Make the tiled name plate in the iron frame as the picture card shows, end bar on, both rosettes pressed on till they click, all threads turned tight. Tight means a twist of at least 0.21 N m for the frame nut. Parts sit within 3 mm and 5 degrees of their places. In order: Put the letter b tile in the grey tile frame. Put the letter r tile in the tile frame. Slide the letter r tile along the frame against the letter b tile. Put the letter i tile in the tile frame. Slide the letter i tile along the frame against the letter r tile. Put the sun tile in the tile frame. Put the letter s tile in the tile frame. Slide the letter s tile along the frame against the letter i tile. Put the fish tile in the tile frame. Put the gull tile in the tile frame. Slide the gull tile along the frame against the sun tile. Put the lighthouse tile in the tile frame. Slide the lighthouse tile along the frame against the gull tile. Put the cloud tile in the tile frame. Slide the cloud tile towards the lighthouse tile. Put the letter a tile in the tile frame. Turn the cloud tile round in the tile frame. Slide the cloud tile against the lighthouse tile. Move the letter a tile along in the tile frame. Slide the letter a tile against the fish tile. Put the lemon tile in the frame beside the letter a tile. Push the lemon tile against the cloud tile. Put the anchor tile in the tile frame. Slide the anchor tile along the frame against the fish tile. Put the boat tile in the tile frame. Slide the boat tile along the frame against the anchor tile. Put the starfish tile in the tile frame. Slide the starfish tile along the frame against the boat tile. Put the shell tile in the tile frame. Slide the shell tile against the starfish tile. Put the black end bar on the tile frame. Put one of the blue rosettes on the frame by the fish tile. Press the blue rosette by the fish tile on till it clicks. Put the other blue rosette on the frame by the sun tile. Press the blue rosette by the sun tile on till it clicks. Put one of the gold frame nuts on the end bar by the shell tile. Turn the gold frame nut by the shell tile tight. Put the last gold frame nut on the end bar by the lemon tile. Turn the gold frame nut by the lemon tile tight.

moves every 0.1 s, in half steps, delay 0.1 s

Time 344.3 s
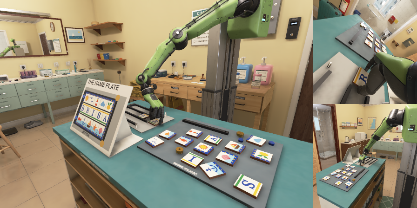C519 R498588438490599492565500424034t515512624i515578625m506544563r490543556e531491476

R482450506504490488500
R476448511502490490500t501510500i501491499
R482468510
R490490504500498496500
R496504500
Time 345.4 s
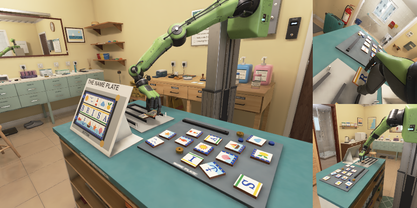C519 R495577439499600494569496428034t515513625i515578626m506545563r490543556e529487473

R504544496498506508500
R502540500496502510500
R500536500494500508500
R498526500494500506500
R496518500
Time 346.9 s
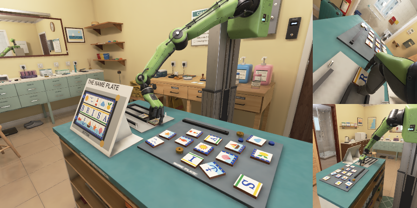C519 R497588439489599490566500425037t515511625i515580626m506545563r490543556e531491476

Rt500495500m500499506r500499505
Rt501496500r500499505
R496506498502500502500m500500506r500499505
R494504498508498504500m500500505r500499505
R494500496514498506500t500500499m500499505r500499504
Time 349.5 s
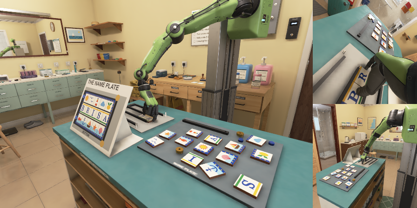C519 R487586450476597504564519426042t515508624i516586625m506543574r490540566e527484479

R463504545492502508500
R473498531496502506500
R482480514498498498500
R490464502500496490500
R496464488502496490500
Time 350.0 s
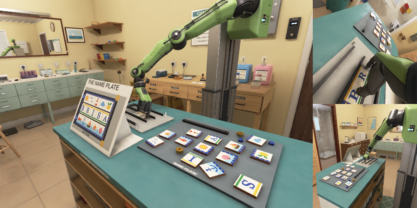C519 R479584460472596499563518424042t515508624i515586626m506543574r490540566e530491482

R501476472502496492500
R509492436500492496500
R518502402500490498500
R529504375500488500500
R539502365500488502500
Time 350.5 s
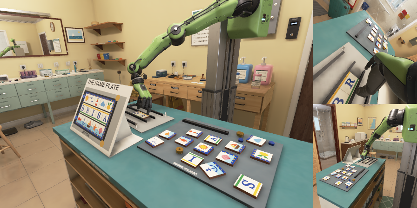C519 R481578448477597498568514428042t515508624i515586626m506543574r490540566e528485476

R549500363500486504500
R557496365500486508500
R563494369500488510500
R565494369500490514500
R563494373498496520500
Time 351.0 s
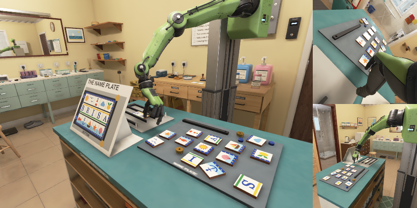C519 R495576414473596496575518437042t515508624i515586626m506543574r490540566e526474459

R557494377495502526500
R540498395487512528500
R522500416481524528500
R509502430472536523500
R505502436466546517500
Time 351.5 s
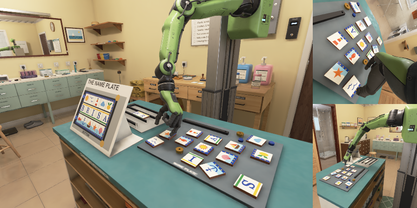C519 R507573386452588493565530430042t515508624i516586626m506543574r490540566e530466444

R509502438462552507500
R521502436460554501500
R535502433460556495500
R547504431462556491500
R563512433466558485500
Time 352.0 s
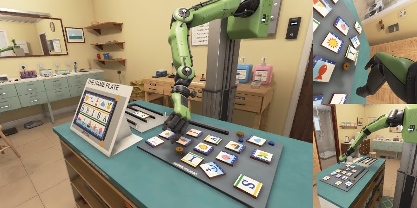C519 R511571371443582490525506403042t515508624i516586626m506543574r490540566e531477448

R579520436472558479500
R601526444479554472500
R619526449487548470500
R633524453493540470500
R637520457497532470500
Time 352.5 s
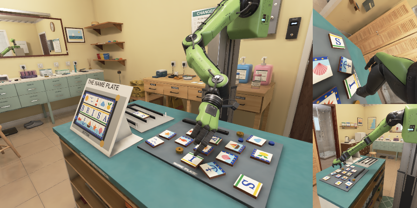C519 R534576356457590497475485404042t515508624i516586626m506543574r490540566e547503446

R635512461499524472500
R625506463501518474500
R597502470502512482500
R566502481502506488500
R534502491
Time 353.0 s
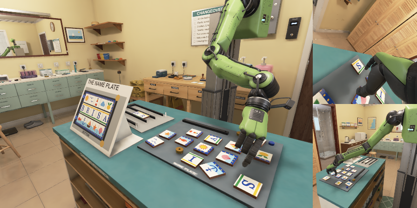C519 R566577346479598504452494412042t515508624i516586626m506543574r490540566e568514436

hold
hold
hold
hold
hold
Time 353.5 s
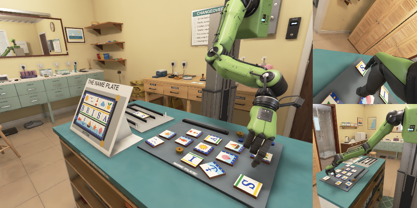C519 R570577346482598504451495413042t515508624i516586626m506543574r490540566e570515435

hold
B500500495
B500500482
B500500463
R500506500 B500500446
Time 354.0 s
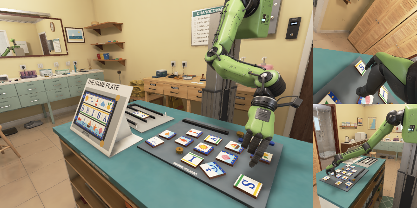C519 R567577347482598505450495414042t515508624i516586626m506543574r490540566e569515436

B500500437
R500506500 B500500437
B500500446
R505504497 B500500461
B500500480
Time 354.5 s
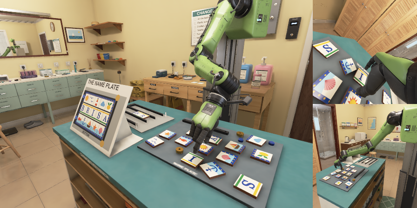C519 R533577364483598508434495425042t515508624i516586626m506543574r490540566e554515451

R507504496
R507504496
hold
hold
hold
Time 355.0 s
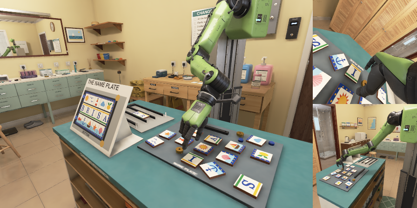C519 R528577367484598509431495428042t515508624i516586626m506543574r490540566e552515453

hold
hold
hold
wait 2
R501512489499500498500
R500520479501500498500
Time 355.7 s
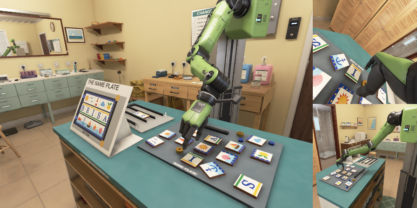C519 R528577367484598509431495428042t515508624i516586626m506543574r490540566e552515453

R501530466503500495500
R501534460502500493500
R503532468500498494500
R503526482499498496500
R500526494497500497500
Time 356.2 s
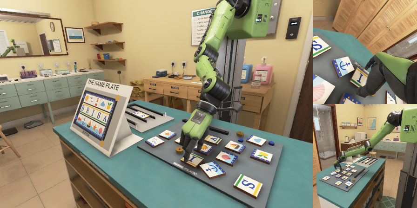C519 R528584360489599510431500427042t515508624i516586626m506543574r490540566e559513444

R501526498497500497500
R502526499497500497500
R503520497
hold
R501510498
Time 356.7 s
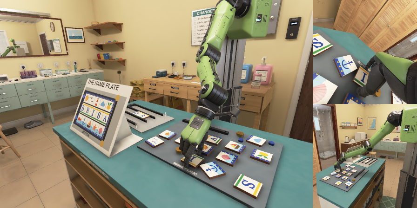C519 R528588359491599508431500427042t515508624i515586626m506543574r490540566e561513442

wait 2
Rt500504500i500497500
Rt500512500i500489500
Rt500504500i500497500
Rt500507500i500492500m500500497r500500498
Rt501507499i501492499r500500497
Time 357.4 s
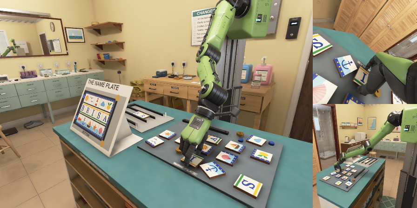C519 R528588359491599508432500427034t515513624i515582626m506543574r490540566e561513441

Rt501508499i501491499m500500497
Rt501508499i501491499m500500497r500500497
Rt500508499i501491499m500500497r500500497
Ri501490499m500500497
R502508499t500509499m500500497r500500497
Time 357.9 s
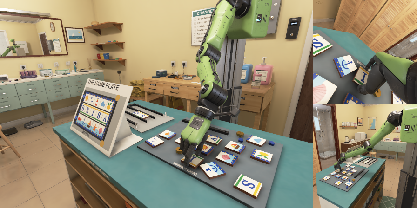C519 R528588359491599508431500427032t515515624i515580625m506543569r490540561e561513441

R502496499501500502500
R501484498499502504500m500500497r500501497
R499470496499502504500
R494466500498500507500
R470472502493490512500m500501498r500501499
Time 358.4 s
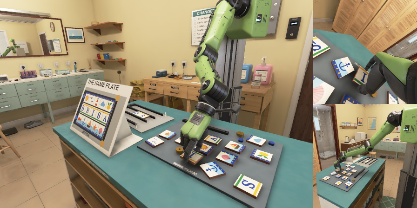C519 R528583359489599508431498428032t515515624i515580625m506543565r490541557e558513444

R441480504487478518500
R418482511482466524500
R408480520481454528500
R418484534485446527500
R438488547491442526500
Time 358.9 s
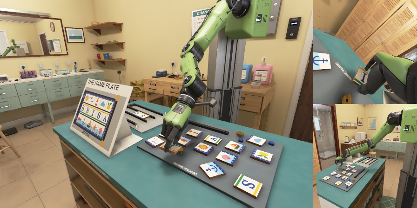C519 R509576362471595489456477413033t515515624i515580625m506544563r490542556e545510455

R463496558495438520500
R479502564501436516500
R494508574505436511500
R502508580509436508500
R505508592513436502500
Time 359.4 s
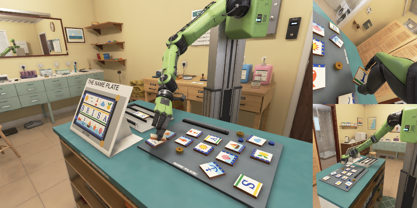C519 R501575378468590470512473404033t515515624i515580625m506544563r490542556e528499472

R504510603516438499500
R500514618520442498500
R493516629524448495500
R486516633523456493500
R479512633523466492500
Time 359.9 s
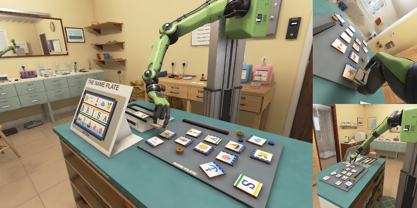C519 R502577407484595472558487420033t515515624i515580625m506544563r490542556e519484480

R476508629523472492500
R476502619521478492500
R480502589515484494500
R485502556510492497500
R493504525506496498500
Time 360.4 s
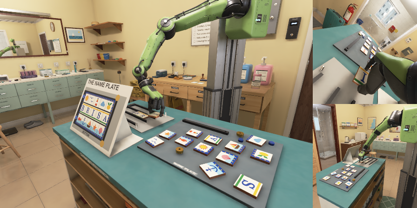C519 R498577436494599485573494432033t515515624i515580625m506544563r490542556e516477485

R496506507
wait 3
Rt501509499m500501500r500501499
R497510497501502502500
R496528499502512506500
R496546501501520510500
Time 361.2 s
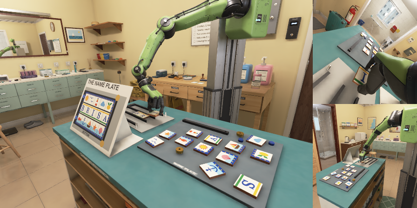C519 R497577439495599487574495433033t515515624i515580625m506545563r490543556e516476486

R499550502499518511500
R500544500495512512500
R499538498493504512500
R499534498493502510500
R497526497494500508500
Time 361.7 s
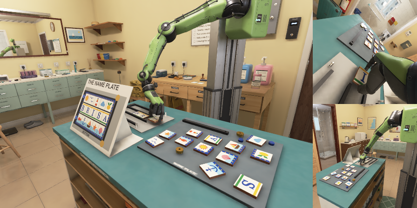C519 R497586440484598486565500424033t515515624i515580625m506545563r490543555e517481491

R495520497495500505500
R497514497
hold
hold
Rt500504500i500495500
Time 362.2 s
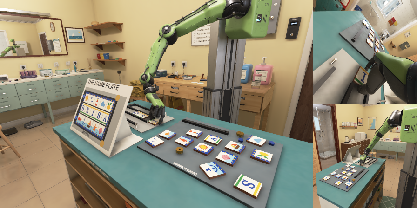C519 R497588439480596483565500424033t515515624i515580625m506545563r490543555e519484492

Rt500501500i500501500
Rt500499500i500502500
Rt500497500i500503500
Rt500496500i500503500
Rt500494500i500504500m500499503r500499503
Rt500494500i500502500m500499507r500499505
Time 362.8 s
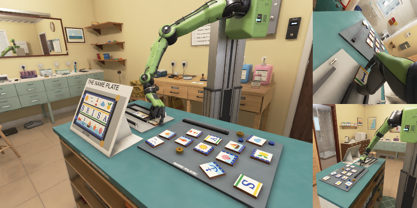C519 R497588439480596483565500424037t515512624i515584625m506545563r490543555e519484492

Rt500495500m500498508r500499505
R497508497t500498500m500499507r500499505
Rt500501500r500499505
R495502497501498498500m500500503r500499505
R495490497503496495500r500499503
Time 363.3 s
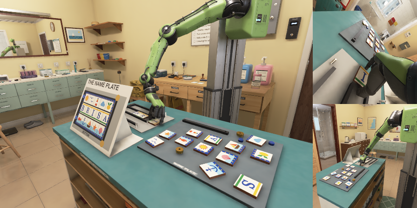C519 R497588439480596483565500424043t515507624i515586625m506543572r490541563e519484492

R493478496506494492500
R494472493509492489500
R495476481510500491500
R495490462510514497500
R492502442509530504500
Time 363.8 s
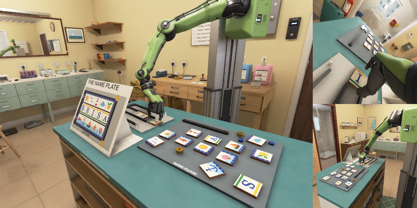C519 R496582438487598488568500427042t515508624i515586625m506543574r490540566e516478488

R492506427510542507500
R491504426509552510500
R493506438507556509500
R494508456504560507500
R496510472502562508500
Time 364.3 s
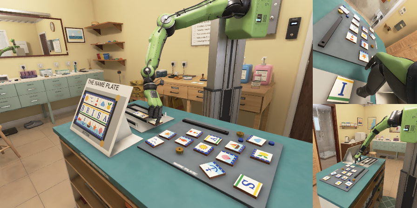C519 R495581423480598502536510407042t515508624i515586625m506543574r490540566e515473480

R496510487498564509500
R497508497496564507500
R501508510494562508500
R503508524492562509500
R506508542490562507500
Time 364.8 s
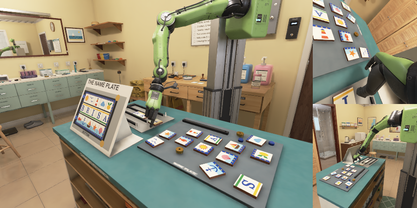C519 R494581422478597513480508402042t515508624i515586625m506543574r490540566e515471478

R506506559490562507500
R509504568488560510500
R509498568486558510500
R506494559486546510500
R504494545490532509500
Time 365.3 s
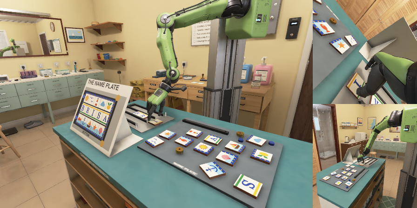C519 R496581436479597514432496427042t515508624i515586625m506543574r490540566e515472484

R503500526495518505500
R502504514
hold
hold
hold
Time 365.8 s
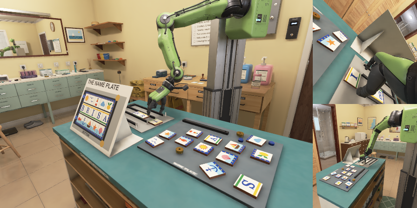C519 R497579442477597513421489439042t515508624i515586625m506543574r490540566e514472485

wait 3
R499508504
hold
R499506504
hold
hold
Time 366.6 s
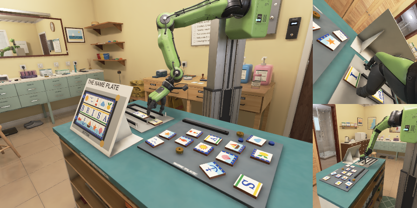C519 R496579443477597513421490439042t515508624i515586625m506543574r490540566e514472486

R501512498499498496500
R502520491497496490500
R498526486495494481500
R498528484493494477500
R496526487495494481500
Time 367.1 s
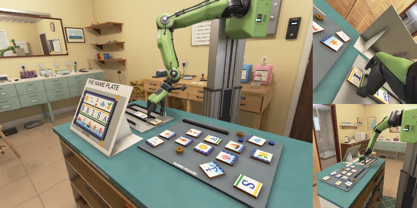C519 R497582441486599510423496437042t515508624i515586625m506543574r490540566e515473486

R497524490497496488500
R498524492496498495500
R499526496
R501524498498500499500
R501518498
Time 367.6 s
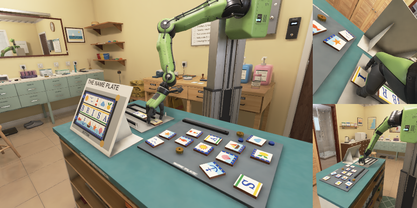C519 R496588439494600507424500435042t515508624i515586625m506543574r490540566e516478490

R499512498
hold
hold
Rt500505500i501495500
R500510500t500512500i501494500
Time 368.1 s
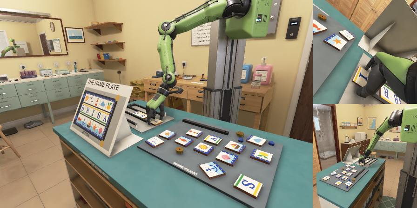C519 R497589439494600507424500435042t514507624i514585625m506543574r490540566e517480491

hold
hold
Rt502504500i501494500
hold
Rt502503500
Rt501504500
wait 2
Ri500499500
Rt501503500i501496500
Rt501508500i501492500m500500498r500500498
Rt502509500i502490500m500500497r500500497
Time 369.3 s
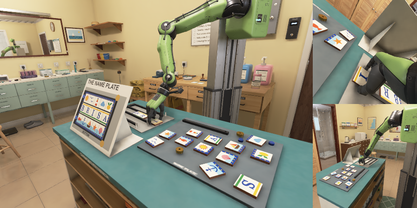C519 R497588439494600507424500435035t514513624i514582625m506543574r490540566e517480491

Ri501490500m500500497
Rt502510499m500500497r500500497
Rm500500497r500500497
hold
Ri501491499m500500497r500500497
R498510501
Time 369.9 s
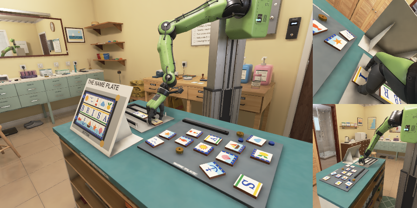C519 R497588439494600507424500435033t514514624i514580625m506543569r490540560e517480491

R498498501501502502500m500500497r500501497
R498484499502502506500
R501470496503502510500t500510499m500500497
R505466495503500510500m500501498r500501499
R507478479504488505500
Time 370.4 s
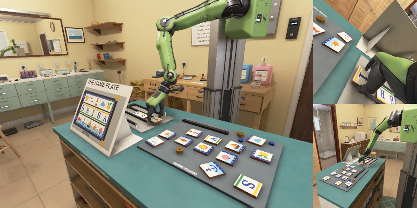C519 R496584438490599508423497436032t515514624i515580625m506543564r490541557e515475488

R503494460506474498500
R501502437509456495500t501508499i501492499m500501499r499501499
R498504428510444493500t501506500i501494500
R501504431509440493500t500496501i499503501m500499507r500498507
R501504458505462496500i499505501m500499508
